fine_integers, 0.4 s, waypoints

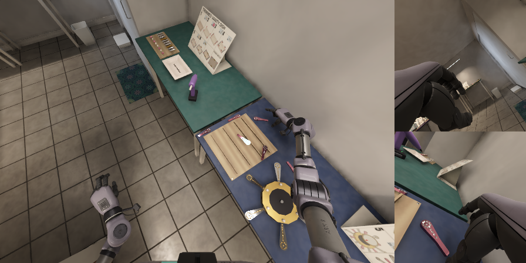R 648 -470 54, 37 11 -92, 89 25 39, 70, tips 15 -11 123, 26 103 125, 5 44 74, -11 40 66, -27 37 59. L 261 400 144, 63 44 -64, -53 -37 -77, 34, tips 15 -22 125, 23 -72 125, 5 -72 125, -11 -40 66, -27 -38 59. Base. Head 0 66. Camera 220 0 786, 41 0 -91, 0 -100 0
64839,-46989,5416,17269,22878,4692,6959,1525,-1121,12335,2566,10298,12527,500,4380,7427,-1128,3994,6641,-2695,3715,5919,26089,40002,14355,-20558,10685,-4969,3448,1500,-2218,12465,2271,-7182,12548,500,-7150,12519,-1127,-3966,6576,-2707,-3767,5900,0,0,0,9,11501

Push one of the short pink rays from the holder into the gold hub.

60044,-45726,5762,15631,25189,3651,5309,1532,213,12443,2488,9277,12554,500,4303,7470,-1116,3996,6634,-2689,3694,5994,26089,40002,14357,-20558,10686,-4969,3453,1510,-2167,12467,2305,-7182,12547,500,-7154,12515,-1135,-3965,6585,-2744,-3803,5844,-12,-6,0,5,11501
